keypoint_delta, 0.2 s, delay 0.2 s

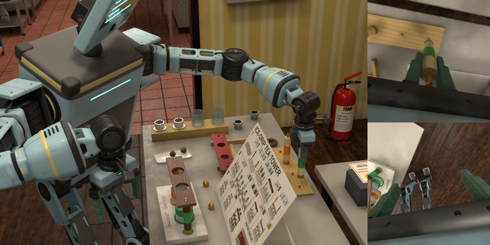R -205 738 932, 0 100 0, -68 0 -73, 110. L 362 913 1372, 0 100 1, 5 1 -100, 24. Base. Camera 1055, -3 48 88, 100 6 0

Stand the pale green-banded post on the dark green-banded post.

R500500500 L501390498498499511499499491
